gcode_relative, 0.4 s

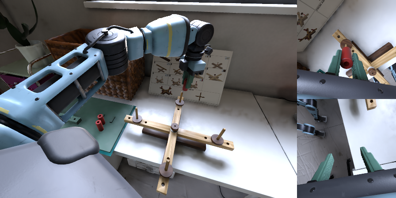R 533 -211 181, -13 33 -93, 93 37 0, 62. L 673 219 189, 0 0 -100, -57 -82 0, 23. Base. Head 39 41. Camera 202 53 509, 58 48 -66, 64 -77 0

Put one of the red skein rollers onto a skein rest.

T2 G91 G1 X-10.3 Y5.7 Z-10.4 A0.0 B0.0 C0.0 S0.0
